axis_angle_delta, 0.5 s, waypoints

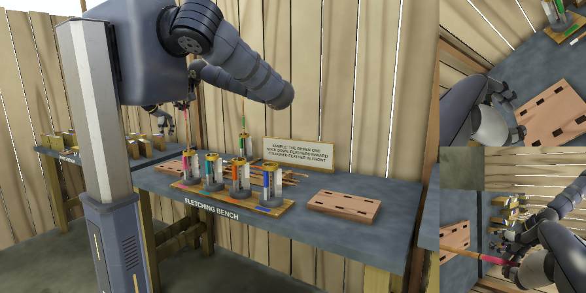R 329 170 1113, 61 42 -67, -56 83 1, 4, tips 15 36 125, 24 55 126, 6 55 125, -10 42 58, -22 41 53. L 393 404 966, 1 1 -100, -100 -6 -1, 28, tips 15 -25 125, 24 -68 126, 6 -69 126, -10 -40 66, -22 -39 60. Base. Camera -421 -744 1221, 70 67 -24, 68 -73 -6

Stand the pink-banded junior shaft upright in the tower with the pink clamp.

right position: 0.2 0.1 -4.7; rotation: -0.01 0.01 -1.00 0.5; gripper: 0.0; thumb: 0.1 0.6 -0.2; index: -0.1 -0.5 -0.2; middle: 0.0 -0.1 0.0; ring: 0.0 0.0 0.0; little: 0.0 0.0 0.0
left position: 0.0 0.0 0.0; gripper: 2.8; thumb: 0.0 0.0 0.0; index: 0.0 0.0 -0.1; middle: 0.0 0.0 0.0; ring: 0.0 0.0 0.0; little: 0.0 0.0 0.0
base: 0.0 0.0 0.0
